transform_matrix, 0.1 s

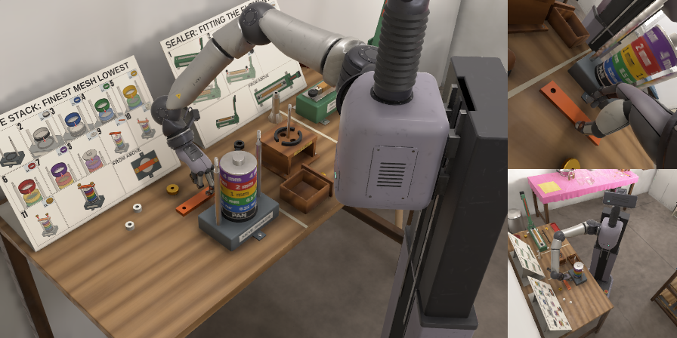R 410 -241 43, 0 0 -100, -77 64 0, 37, tips 13 15 104, 20 64 105, 6 64 106, -8 34 56. Base. Camera 227 862 1054, 4 -76 -65, -100 -6 1
matrix: -0.644 -0.765 0.002 0.410 -0.765 0.644 0.002 -0.241 -0.003 -0.001 -1.000 0.043; gripper: 0.037; thumb: 0.013 0.015 0.104; index: 0.020 0.064 0.105; middle: 0.006 0.064 0.106; ring: -0.008 0.034 0.056
base: 0.000 0.000 0.000

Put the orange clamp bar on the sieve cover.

matrix: -0.643 -0.766 0.003 0.410 -0.766 0.643 0.002 -0.241 -0.003 -0.001 -1.000 0.034; thumb: 0.013 0.015 0.105; index: 0.020 0.064 0.106; middle: 0.006 0.064 0.105
